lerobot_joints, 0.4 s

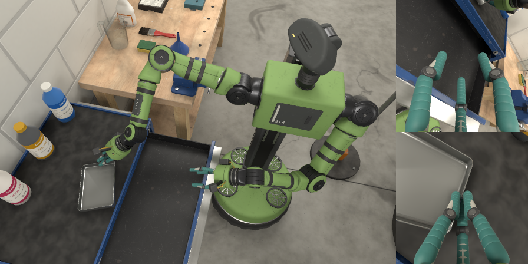R joints 12 110 -45 101 46 -46 -133, 383 -694 986, 33 -65 -68, -30 -76 57, 7. L joints 38 -12 -56 93 -130 60 57, 365 -310 1012, 2 -91 -42, -23 -42 88, 55. Torso joints 747. Camera 753 -216 2014, -50 -11 -86, -23 97 1
{"right_j1.pos": 11.9, "right_j2.pos": 109.8, "right_j3.pos": -44.6, "right_j4.pos": 101.1, "right_j5.pos": 46.1, "right_j6.pos": -46.3, "right_j7.pos": -133.1, "right_grip.pos": 7, "left_j1.pos": 37.8, "left_j2.pos": -12.1, "left_j3.pos": -56.2, "left_j4.pos": 93.3, "left_j5.pos": -130.2, "left_j6.pos": 59.6, "left_j7.pos": 56.9, "left_grip.pos": 54, "t1.pos": 746.6}

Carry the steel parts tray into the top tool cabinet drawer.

{"right_j1.pos": 18.5, "right_j2.pos": 119.0, "right_j3.pos": -59.3, "right_j4.pos": 112.6, "right_j5.pos": 35.2, "right_j6.pos": -34.7, "right_j7.pos": -125.4, "right_grip.pos": 0, "left_j1.pos": 38.1, "left_j2.pos": -13.4, "left_j3.pos": -56.8, "left_j4.pos": 90.6, "left_j5.pos": -130.4, "left_j6.pos": 58.2, "left_j7.pos": 56.2, "left_grip.pos": 54, "t1.pos": 746.5}
